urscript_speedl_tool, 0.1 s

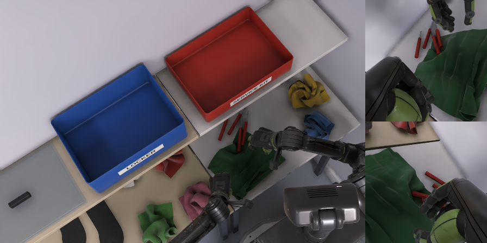R 112 1853 616, 2 100 0, -88 2 47, 24, tips 15 27 124, 21 66 125, 4 66 125, -13 65 122, -28 68 109. L -11 1857 479, 12 99 12, 2 12 -99, 0, tips 21 -44 80, 17 -46 124, 7 -44 75, -10 -40 66, -22 -38 60. Base. Camera 1932, -9 92 37, 100 10 0

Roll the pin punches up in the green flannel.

speedl(in_tool([0.068, 0.024, 0.033, 0.01, 0.02, 0.08]), a=5) # right
rq_move(203) # right
set_thumb([0.001, -0.031, 0.018]) # right
set_index([0.000, 0.022, 0.010]) # right
set_middle([0.000, 0.000, 0.010]) # right
set_ring([0.000, 0.000, 0.000]) # right
set_little([0.000, 0.000, 0.000]) # right
speedl(in_tool([0.013, -0.016, 0.039, 0.14, 0.27, 0.53]), a=5) # left
rq_move(255) # left
set_thumb([0.000, 0.000, 0.000]) # left
set_index([0.000, 0.000, 0.000]) # left
set_middle([0.000, 0.000, 0.000]) # left
set_ring([0.000, 0.000, 0.000]) # left
set_little([0.000, 0.000, 0.000]) # left
set_base([0.000, 0.000, 0.00])
